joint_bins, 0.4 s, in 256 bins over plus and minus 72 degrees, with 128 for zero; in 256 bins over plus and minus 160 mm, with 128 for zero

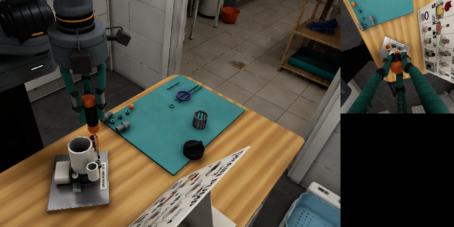R joints -42 49 4 118 -17 66 37, 452 80 246, 2 2 -100, 89 46 3, 31. Torso joints 777. Base. Camera 880 -180 672, -47 60 -65, 74 67 8

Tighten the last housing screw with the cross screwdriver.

142 109 125 132 128 129 44 37 128 128 128 128
